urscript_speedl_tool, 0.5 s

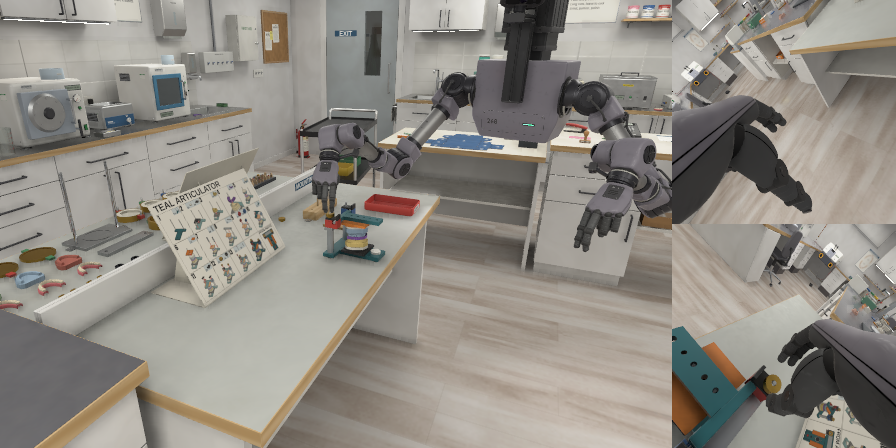R -16 469 1337, 0 100 -2, -16 -2 -99, 49, tips 15 16 124, 23 78 126, 5 83 125, -11 40 66, -27 38 59. L 620 436 999, 0 100 0, 76 0 65, 96, tips 15 10 124, 26 -103 125, 5 -104 125, -11 -40 66, -27 -37 59. Base. Camera 650, 0 37 93, 100 0 0

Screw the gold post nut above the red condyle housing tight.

speedl(in_tool([-0.001, -0.002, 0.008, 0.00, 0.00, 0.00]), a=5) # right
rq_move(172) # right
set_thumb([0.000, 0.008, -0.002]) # right
set_index([0.000, -0.010, -0.002]) # right
set_middle([0.000, -0.014, -0.002]) # right
set_ring([0.000, 0.000, 0.000]) # right
set_little([0.000, 0.000, 0.000]) # right
speedl(in_tool([0.000, 0.000, 0.000, 0.00, 0.00, 0.00]), a=5) # left
rq_move(0) # left
set_thumb([0.000, 0.000, 0.000]) # left
set_index([0.000, 0.000, 0.000]) # left
set_middle([0.000, 0.000, 0.000]) # left
set_ring([0.000, 0.000, 0.000]) # left
set_little([0.000, 0.000, 0.000]) # left
set_base([0.000, 0.000, 0.000])
